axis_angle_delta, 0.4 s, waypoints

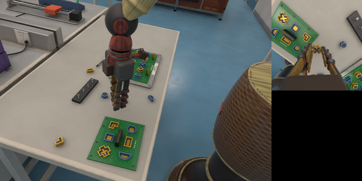R 552 244 77, 0 -1 -100, 85 -53 1, 28. Camera 335 660 531, 27 -71 -65, -90 -43 11

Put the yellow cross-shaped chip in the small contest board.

position: -3.2 10.5 -1.0; rotation: 0.02 -0.01 -1.00 33.4; gripper: 1.9
